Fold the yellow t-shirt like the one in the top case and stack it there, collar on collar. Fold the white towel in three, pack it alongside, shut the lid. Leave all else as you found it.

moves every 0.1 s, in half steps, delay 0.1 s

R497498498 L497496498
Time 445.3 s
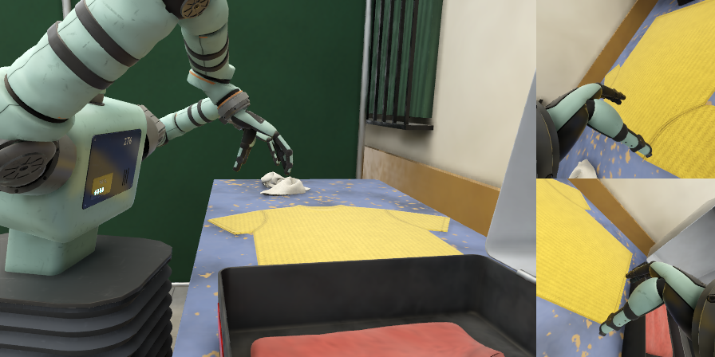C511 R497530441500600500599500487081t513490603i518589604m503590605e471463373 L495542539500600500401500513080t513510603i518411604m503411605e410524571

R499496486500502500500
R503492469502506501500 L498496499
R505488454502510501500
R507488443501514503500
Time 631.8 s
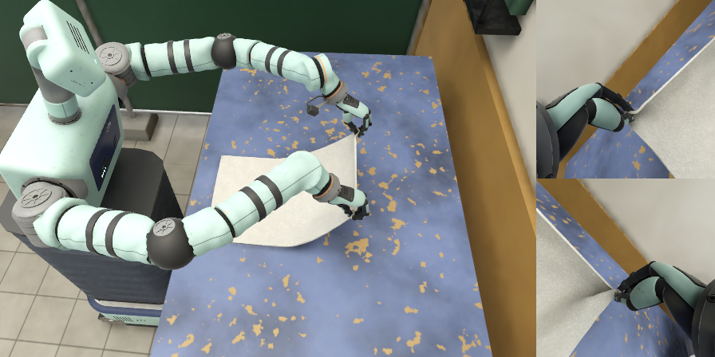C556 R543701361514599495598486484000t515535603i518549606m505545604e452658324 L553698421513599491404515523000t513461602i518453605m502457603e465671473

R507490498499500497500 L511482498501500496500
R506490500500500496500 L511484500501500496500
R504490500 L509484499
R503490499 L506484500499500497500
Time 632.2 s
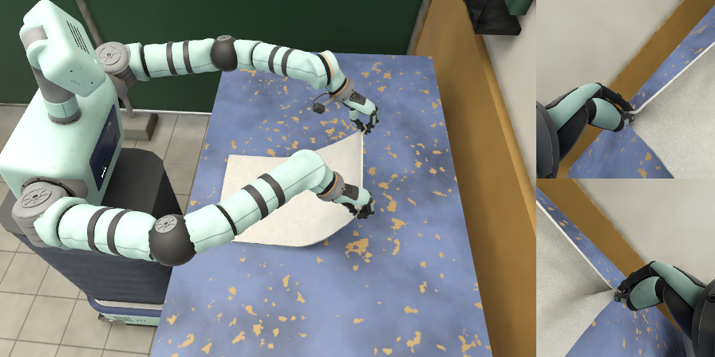C556 R546699361516599495597484484000t515535603i518550606m505545604e453658325 L557695421515599492404516524000t513461602i518453605m502457603e465669468

R503492499 L504488500
R500494500 L500492500
hold
L495496502501500498500
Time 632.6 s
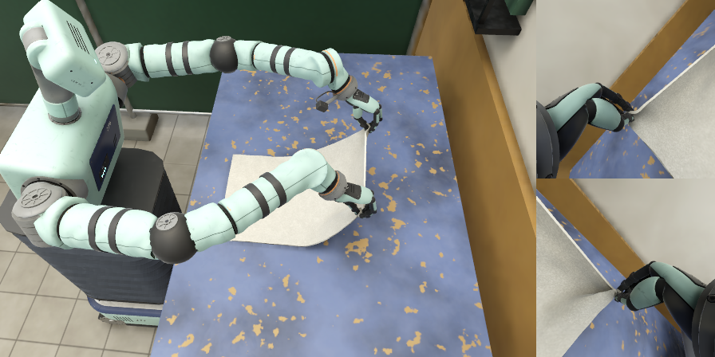C556 R546699361516599495597484484000t515535603i518550606m505545604e453658326 L558694421516598491404517523000t513461602i518453605m502457603e465669467

hold
hold
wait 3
R497492501 L497490501
R501484503 L499484502
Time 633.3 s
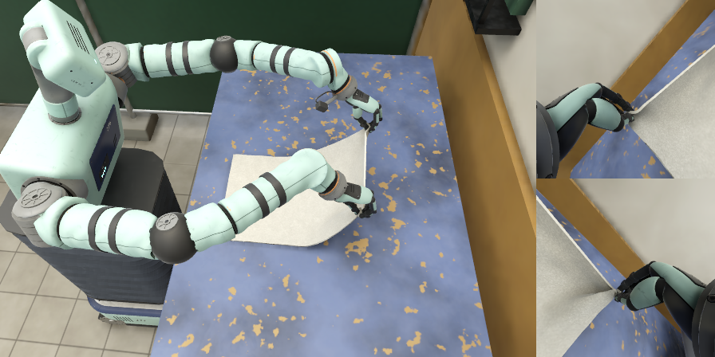C556 R546698361516599494597484484000t515535603i518550606m505545604e453657326 L558694421516598491404518523000t513461602i518453605m502457603e465669467

R501480503501500498500 L499478504
R501478503 L499476504
R503476503 L499476504
R503476503 L500478504
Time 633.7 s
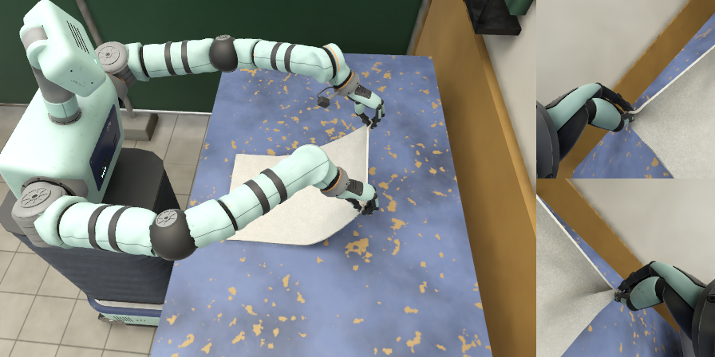C556 R548695362516599495597483484000t515535603i518550606m505545604e453656329 L559690422516598491404518524000t513461602i518453605m502457603e465666464

R501480503 L500480504
R502486501 L499484504
R502498501499500502500 L497498503502498501500
R501514503 L495512502501498503500
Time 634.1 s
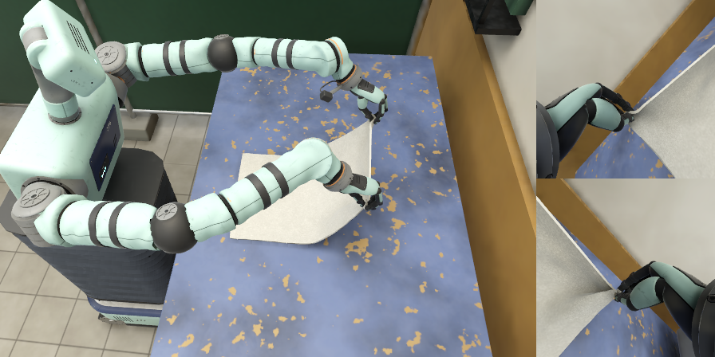C556 R549692362516599495597483484000t515535603i518550606m505545604e454655331 L560687422516598492404518523000t513461602i518453605m502457603e465664461

R501524503501502503500 L494520504501498503500
R504528501502502505500 L494524504503498503500
R503532503502500505500 L493530506504498506500
R500536504502500505500 L491532507504498506500
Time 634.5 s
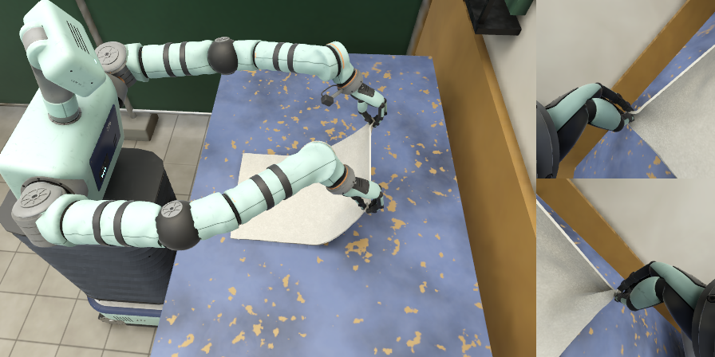C556 R550698363513599496598487483000t515535603i518549606m505545604e455659334 L561692423513599494404514522000t513461602i518453605m502457603e465666460

R499538504502500505500 L487534506504498506500
R498538506500500504500 L485534507502498505500
R495538507500500506500 L482532508502498505500
R495536509502500507500 L480530512504498506500
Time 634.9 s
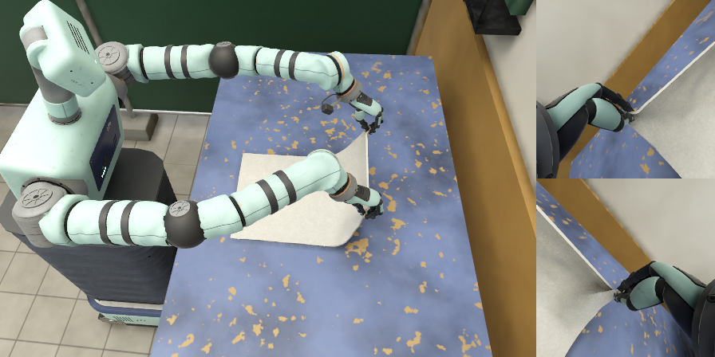C556 R551707364508600497598491483000t515535603i518549606m505545604e456664337 L559701424509600496403510521000t513461602i518453605m502457603e465671463

R493532508502500505500 L479524511504498506500
R489530506503500503500 L477520509502500505500
R488524504501500503500 L480516507502500505500
R490518505501502503500 L483512506
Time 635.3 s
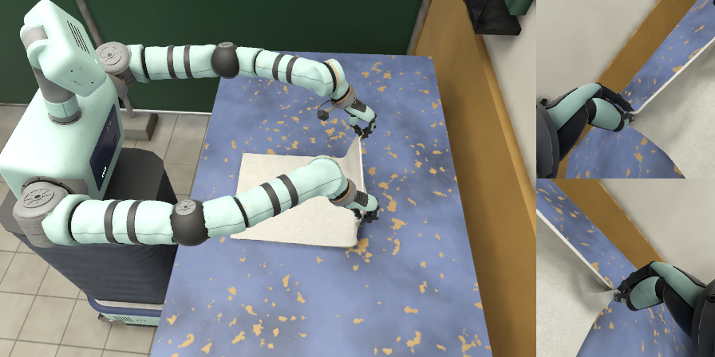C556 R550715366505600499598495483000t515535603i518549606m505545604e457668339 L556707426505600499402505520000t513461602i518453605m502457603e465674467

R490508503 L488504504
R494500500499500502500
hold
hold
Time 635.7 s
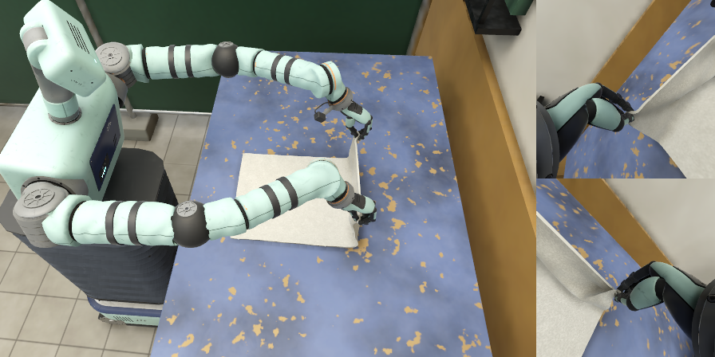C556 R549717367503600499598497483000t515535603i518549606m505545604e457669340 L554708427504600499402504520000t513461602i518453605m502457603e465675469

hold
hold
hold
hold
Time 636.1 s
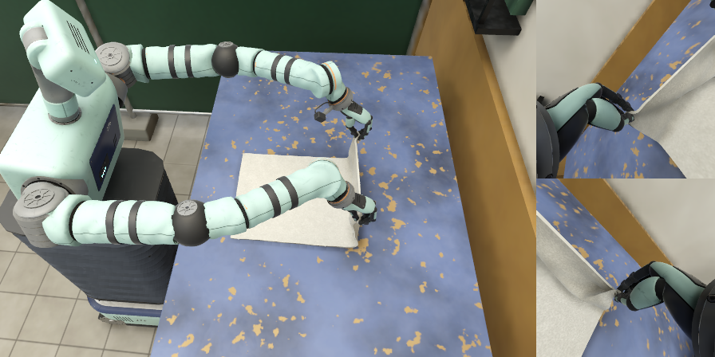C556 R550717366503600499598497483000t515535603i518549606m505545604e457669340 L554708427504600499402504520000t513461602i518453605m502457603e465675469

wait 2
R487498501 L484498502501498503500
R478498502501500503500 L475498503
R473498503 L468500505500500504500
R473498503500500504500 L465502508500500504500e496502526
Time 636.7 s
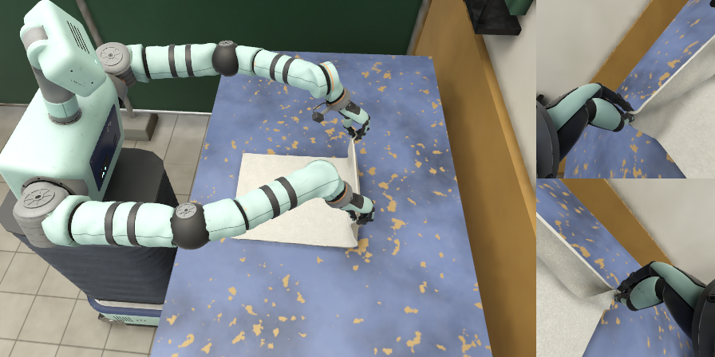C556 R547717367502600499598498483000t515535603i518549606m505545604e456667336 L551709427503600500402503519000t513461602i518453605m502457603e465676473

R471502504500500504500 L461504507500500504500e496502528
R468504505502500505500 L459506508500500506500e496506528
R466508504502500507500 L459512508502498507500
R466510506502500507500t504534478 L459516508502498507500
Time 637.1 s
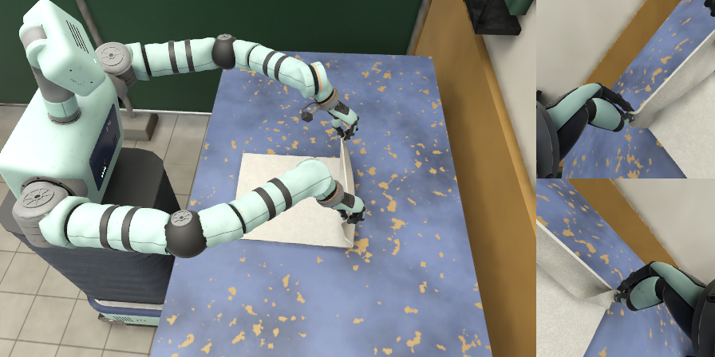C556 R541718368499600500599501483000t515535603i518549606m505545604e455666331 L543711429499600500402499519000t513461602i519453605m502457603e463676481

R466512504502500507500 L457518507502500507500
R464514505502500507500 L455522506502500507500
R466516504500500506500 L457526507502498507500
R468520505500500506500 L459528508499498508500
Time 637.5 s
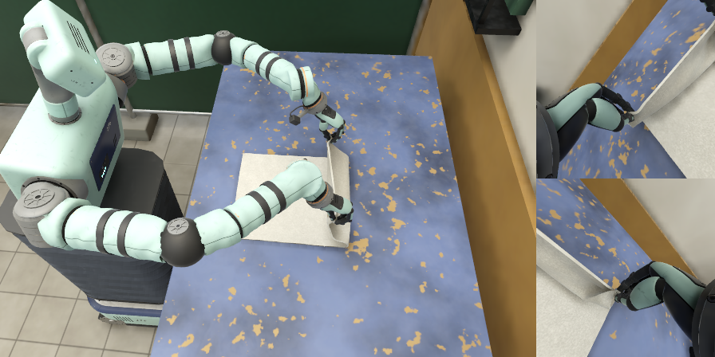C556 R534722369494600501598506483000t515535603i518549606m505545604e454666327 L534716430495600501402495518000t513461602i518453605m502457603e461679488

R471522504502500507500 L463532507501500509500
R473524505502500507500e500522496 L467534507502500507500
R475526503502500507500 L471536504502498507500
R480526503502500507500 L473536505502498507500
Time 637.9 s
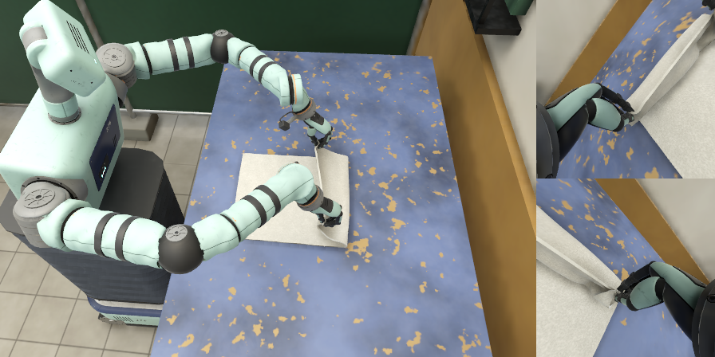C556 R528728370490599501598510483000t515535603i518549606m505545604e454669324 L526724431490599502402490517000t513461602i519453605m502457603e459682492

R482526502502500507500 L478534502500500506500
R485524501500500504500 L481534504500500506500
R489522500500500504500 L484532502502500505500
R489520500500500504500 L487528501
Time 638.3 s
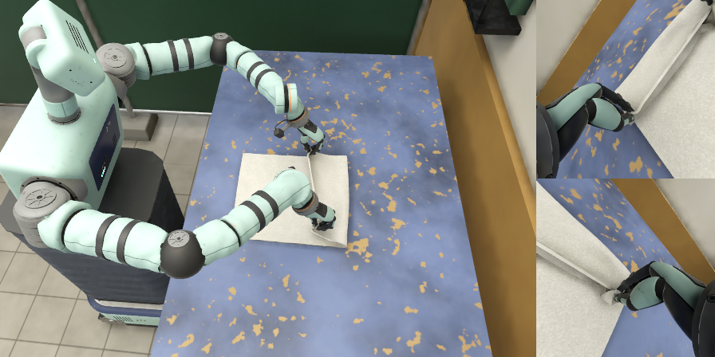C556 R525734371485599502597515483000t515535603i518549606m505545604e454671324 L522732432486599502403485517000t513461602i518453605m502457603e458686493

R492518499500500504500 L491524501501500503500
R494514500 L494520500500498504500
R496508500 L496510500
hold
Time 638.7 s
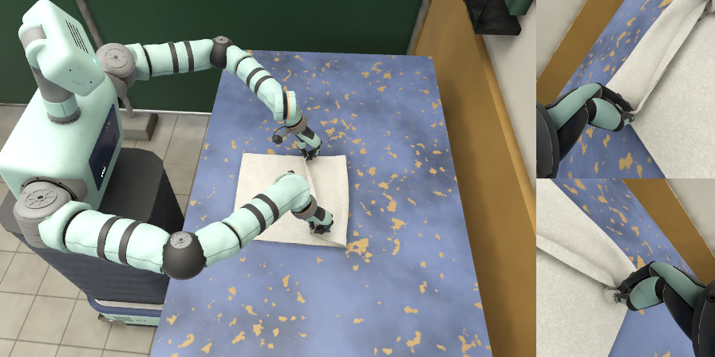C556 R524738371483598502597517483000t515535603i518549606m505545604e454673324 L521738432483598503403483516000t513461602i519453605m502457603e458688493

R498500499 L498498499
hold
R498498499
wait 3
Lt505471481
Rt503529484i498477489m499492495 Lt504476486i498520490m502506497
Rt500513494i499488495m499497498 Lt501491496i498510497m501501500
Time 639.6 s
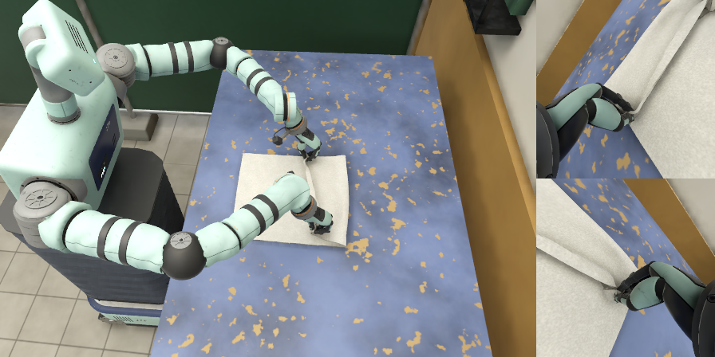C556 R524738371483598503597517483000t515535603i518549606m505545604e454673324 L520738432483598503403483516000t513461602i518453605m502457603e458688493

Rt498496500i499500499m499505500 Lt500508502i499498500m501493502
Rt498493501i500502500m500506501 Lt500512502i500496500m501492502
Rt498493501i499503500m500506501 Lt500512502i500496500m501493501
Rt499494501m500503501 Lt500509501
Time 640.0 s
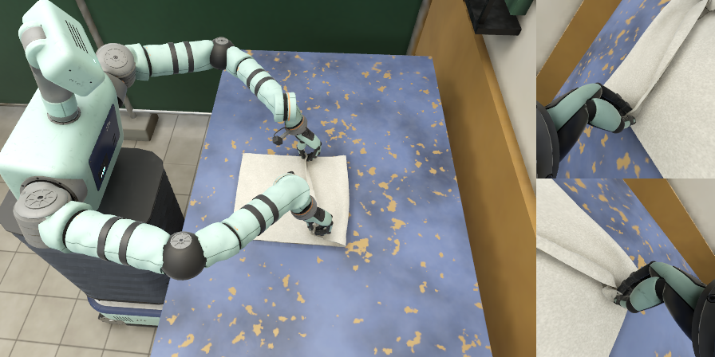C556 R524738371483598502597517483008t513529604i518550605m504550605e454673324 L521738432483598503403483516006t513469604i517450605m503450605e458688493

Rt500498500m500501500 Lt500502500m500499500
Rt500499500i500502500m500501500 Lt500501500i500498500m500499500
Rt500499500i500502500m500502500 Lt500501500i500498500m500498500
hold
hold
